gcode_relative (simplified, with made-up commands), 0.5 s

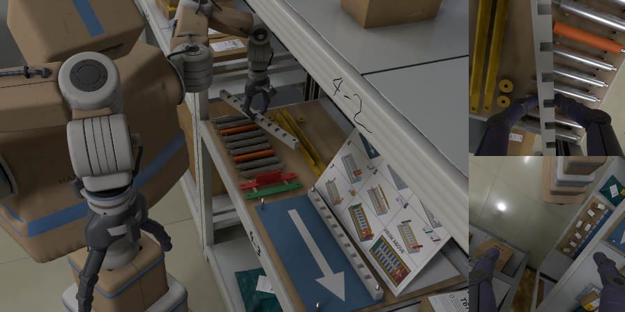R 367 -179 453, 0 0 -100, 0 100 0, 126, tips 0 -74 146, 0 74 147. L -74 644 98, 1 0 -100, -17 -99 0, 14, tips 0 15 146, 0 -16 146. Base. Camera 783 -410 1046, -52 57 -64, 74 67 0

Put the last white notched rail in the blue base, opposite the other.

T1 G91 G1 X0.2 Y-0.3 Z-0.1
T2 G91 G1 X6.5 Y-16.7 Z-0.1 A-0.1 B0.1 C-17.1 S0.3
